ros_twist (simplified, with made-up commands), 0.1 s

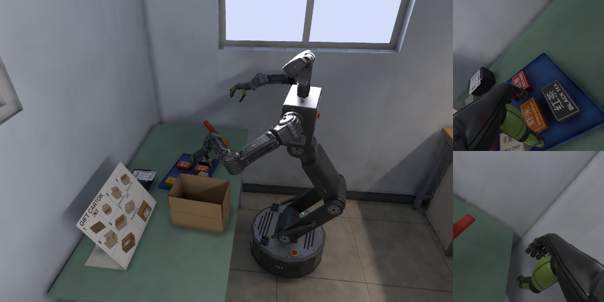R 477 -286 296, 37 1 -93, 93 0 37, 50, tips 15 14 125, 21 80 126, 4 79 125, -12 80 122, -27 81 110. L 543 173 55, -10 0 -99, -99 -5 10, 91, tips 15 6 125, 21 -100 126, 4 -102 125, -12 -101 121, -28 -100 105. Base. Camera -111 1527 1177, 28 -77 -57, -94 -33 -1

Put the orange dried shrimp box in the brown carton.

right_twist: {linear: {x: 0.000, y: 0.000, z: 0.000}, angular: {x: 0.00, y: 0.00, z: 0.00}}
right_gripper: {position: 0.050}
right_thumb: {thumb_x: 0.000, thumb_y: 0.000, thumb_z: 0.000}
right_index: {index_x: 0.000, index_y: 0.000, index_z: 0.000}
right_middle: {middle_x: 0.000, middle_y: 0.000, middle_z: 0.000}
right_ring: {ring_x: 0.000, ring_y: 0.000, ring_z: 0.000}
right_little: {little_x: 0.000, little_y: 0.000, little_z: 0.000}
left_twist: {linear: {x: -0.001, y: 0.006, z: -0.105}, angular: {x: 0.00, y: 0.00, z: 0.00}}
left_gripper: {position: 0.090}
left_thumb: {thumb_x: 0.000, thumb_y: -0.049, thumb_z: 0.013}
left_index: {index_x: -0.001, index_y: 0.017, index_z: 0.005}
left_middle: {middle_x: 0.000, middle_y: 0.012, middle_z: 0.000}
left_ring: {ring_x: 0.000, ring_y: 0.000, ring_z: 0.000}
left_little: {little_x: 0.000, little_y: 0.000, little_z: 0.000}
cmd_vel: {linear: {x: 0.000, y: 0.000}, angular: {z: 0.00}}
